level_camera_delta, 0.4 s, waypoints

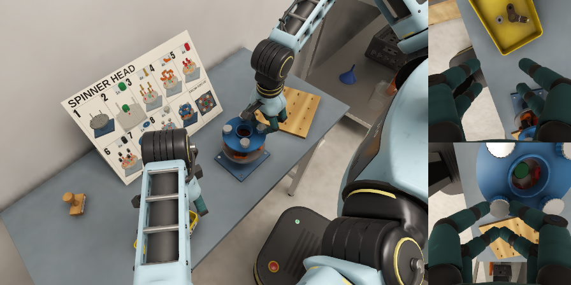R 113 577 456, 5 100 5, -71 0 70, 19, tips 18 -17 130, 19 18 131, -19 5 127, -19 -6 127. L -90 564 223, 0 100 0, -50 0 86, 46, tips 19 31 131, 19 -31 131, -19 -32 131, -19 31 131. Base. Camera 739, -4 82 56, 100 5 0

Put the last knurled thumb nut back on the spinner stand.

R505497486500610499486t500514495i500477490m500489495r500510495 L500500501500500500499t500500500i500500500m500500500r500500500 B500500500
